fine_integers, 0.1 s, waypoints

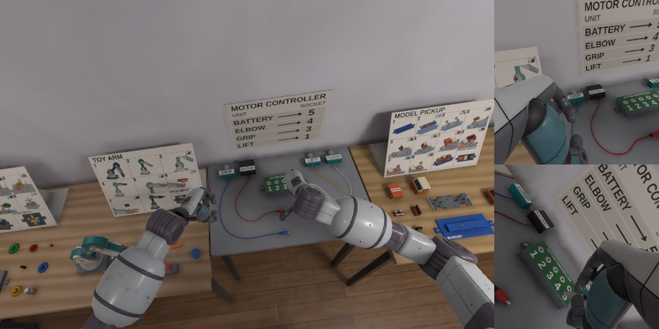R 669 -29 118, 20 -31 -93, 96 23 13, 0, tips 25 43 134, 27 69 136, 9 56 79. L 602 306 187, 3 -45 -89, -100 -6 0, 11, tips 24 -36 133, 26 -80 135, 9 -54 93. Base. Camera 186 162 1077, 55 0 -83, -12 -99 -8
66881,-2914,11829,17498,21576,-1628,0,2493,4263,13354,2715,6914,13617,884,5591,7876,60191,30558,18695,20224,-19088,4801,1110,2426,-3586,13340,2617,-8038,13504,854,-5432,9264,0,0,0

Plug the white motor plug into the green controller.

69957,-2339,12149,16278,20838,-2763,97,2493,4763,13054,2815,6414,13317,883,5617,7951,60186,30585,18745,20248,-18986,4846,1003,2434,-3591,13269,2546,-7971,13538,852,-5348,9288,6,-20,-1
